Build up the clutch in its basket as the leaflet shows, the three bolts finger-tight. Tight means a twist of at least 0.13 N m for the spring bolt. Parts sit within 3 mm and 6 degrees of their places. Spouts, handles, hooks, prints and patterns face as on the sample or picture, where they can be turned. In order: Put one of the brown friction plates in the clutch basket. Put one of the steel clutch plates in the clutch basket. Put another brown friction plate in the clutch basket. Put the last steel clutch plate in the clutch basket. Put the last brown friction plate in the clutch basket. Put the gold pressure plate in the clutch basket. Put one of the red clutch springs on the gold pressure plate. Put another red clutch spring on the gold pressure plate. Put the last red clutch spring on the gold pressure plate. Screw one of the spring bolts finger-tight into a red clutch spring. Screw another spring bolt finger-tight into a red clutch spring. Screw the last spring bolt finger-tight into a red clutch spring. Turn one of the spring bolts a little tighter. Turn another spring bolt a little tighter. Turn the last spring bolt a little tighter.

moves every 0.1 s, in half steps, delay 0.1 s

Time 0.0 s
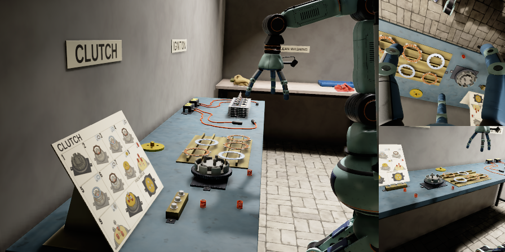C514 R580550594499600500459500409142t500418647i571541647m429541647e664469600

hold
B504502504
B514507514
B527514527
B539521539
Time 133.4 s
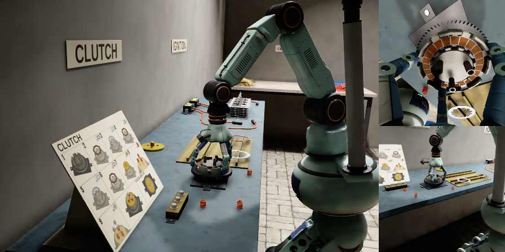C514 R530606549505600499470502595113t500448647i575544643m453528647e582483576

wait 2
Rt500498500i499499501m496502500
Rt500497500
Rt500497500
Rt500498500i499499501m496502500
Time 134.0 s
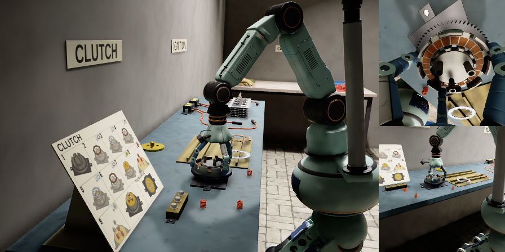C514 R530606549505600499470502595117t500446647i576544643m450529647e582483576

Rt500499500m497502500
Rt500501500
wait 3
Ri498500501
R500498500i494498504
R500486500i492497506
R500472500
R502456500500502500500i491495506
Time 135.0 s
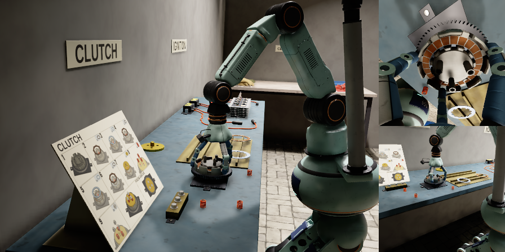C514 R530605549505600499470502595118t500446647i574544645m448531647e583483576

R502446500i491494504
R500448500t500499500i497497501
R500458500t500496500i505502497m499500500
R498476500t500494500i507504496
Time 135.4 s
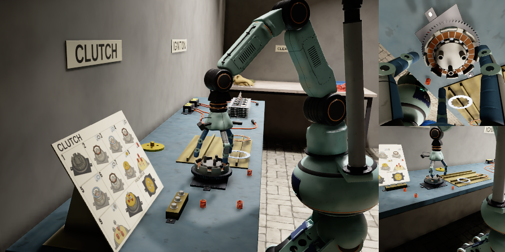C514 R530594549504600499471502596111t500446647i565538650m448531647e588479578

hold
R500500500t500496500
hold
R503500505
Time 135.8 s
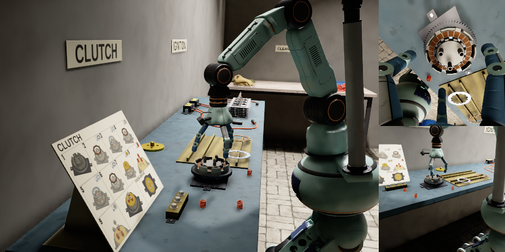C514 R530591549505600499470502596120t500440647i572542646m447531647e590479579

R510500525i501500499
R521500548500502500500
R531498567501516502500
R537498579501528502500
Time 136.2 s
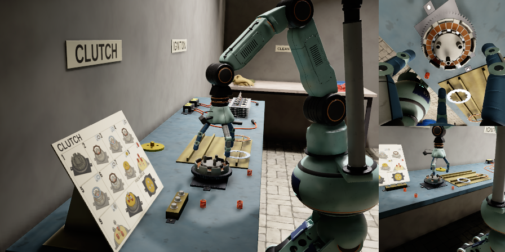C514 R532591554505600499471502596121t500439647i573542646m447531647e592477581

R539498585502534500500
R539500587502536500500
R537500585501538502500
R539498585504538501500
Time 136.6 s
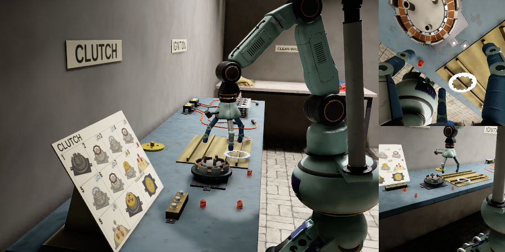C514 R540591572503600499495501600122t500439647i573542645m447531647e602473588

R539498585504536501500
R537504585504536501500
R536518581504536501500
R533532576504536501500
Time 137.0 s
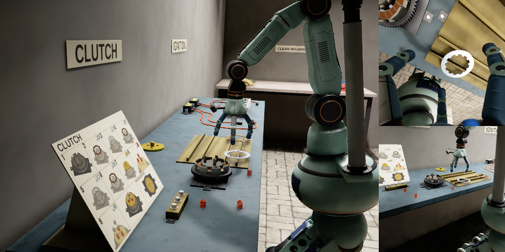C514 R549592591501600499523500597122t500439647i573542645m447531647e611471591

R528546562504534499500
R522554546504530499500
R513546532504522501500
R509534521502516500500
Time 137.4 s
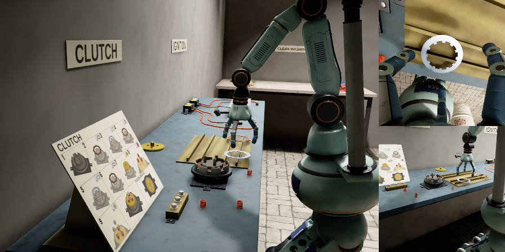C514 R555601604501600501547499588122t500439647i573542645m447531647e608472592

R506518510
hold
hold
Rt500498500i499500501m501499500
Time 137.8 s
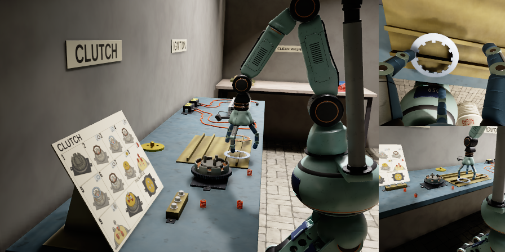C514 R557605607501600501553498585122t500439647i573542645m447531647e604473593

Rt500491501i493496502m506496500
Ri490495503
Rt500492501
Rt500492500i491495502
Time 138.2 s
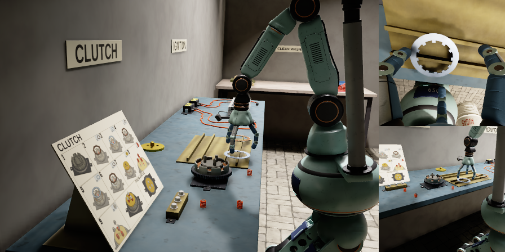C514 R557605607501600502553498585118t500430648i566538648m452528647e604473593

Rt500491499i492495501
Rt500492498i493496500
Ri494496500
Ri494496499
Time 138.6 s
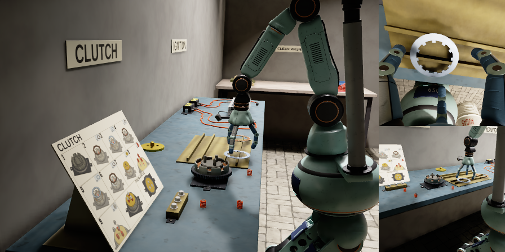C514 R556605607501600502553498585117t500420647i556533649m453527647e604473593

Ri494496499
Ri494497499
Ri495497498
hold
Ri498499499
